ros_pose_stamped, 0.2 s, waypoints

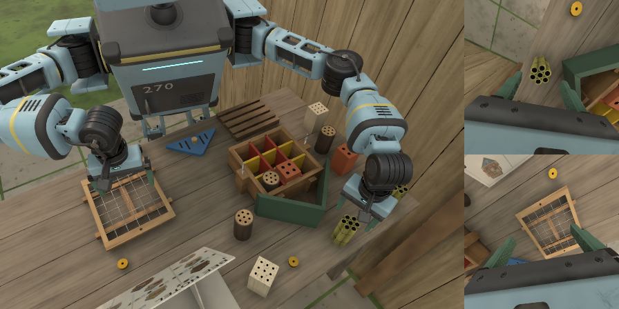R 437 -182 1000, 0 0 -100, 0 -100 0, 110. L 650 366 940, 0 -1 -100, -87 -49 1, 76. Base. Camera 916 -66 1651, -60 20 -77, 29 96 2
right_pose: {position: {x: 0.4375, y: -0.1825, z: 0.9998}, orientation: {x: 1.000, y: 0.000, z: -0.001, w: 0.000}}
right_gripper: {position: 0.1100}
left_pose: {position: {x: 0.6504, y: 0.3665, z: 0.9395}, orientation: {x: 0.864, y: -0.504, z: 0.000, w: 0.003}}
left_gripper: {position: 0.0758}
base: {forward: 0.0000, left: 0.0000, turn_left: 0.000}

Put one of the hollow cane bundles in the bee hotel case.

right_pose: {position: {x: 0.4369, y: -0.1826, z: 0.9999}, orientation: {x: 1.000, y: 0.000, z: -0.001, w: 0.000}}
left_pose: {position: {x: 0.6517, y: 0.3673, z: 0.9384}, orientation: {x: 0.863, y: -0.504, z: 0.001, w: 0.000}}
base: {forward: 0.0001, left: 0.0000, turn_left: 0.000}
